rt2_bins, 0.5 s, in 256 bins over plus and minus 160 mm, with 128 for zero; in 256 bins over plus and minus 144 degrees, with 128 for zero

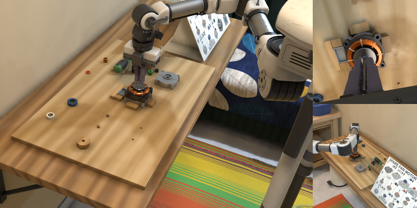R 673 68 109, 0 0 -100, -97 -26 0, 8. Base. Camera -33 1008 898, 44 -66 -60, -79 -61 9

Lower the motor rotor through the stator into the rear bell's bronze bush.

0 128 128 114 128 128 128 255 128 128 128
